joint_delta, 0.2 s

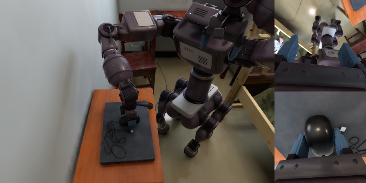R joints 115 46 -100 96 -85 64 -74, 669 -49 70, -1 2 -100, 55 84 1, 58. L joints 154 84 -82 121 -45 102 -105, 464 186 488, 0 0 -100, 0 -100 0, 94. Torso joints 138. Camera 1007 363 787, -49 -52 -70, -72 69 -1

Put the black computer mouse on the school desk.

R507505505505507509499496
